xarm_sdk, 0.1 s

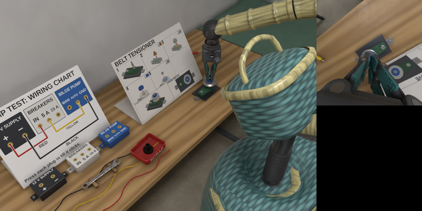R 667 -448 942, 0 0 -100, 68 74 0, 8. Base. Camera -140 439 1874, 59 -43 -69, -63 -78 -6
arm.set_servo_cartesian([667.0, -447.9, 942.3, 180.0, -0.2, 137.4])
arm.set_gripper_position(60)
base.move(0.0, 0.0, 0.0)

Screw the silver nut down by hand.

arm.set_servo_cartesian([667.3, -448.6, 942.8, 180.0, -0.3, 109.9])
arm.set_gripper_position(0)
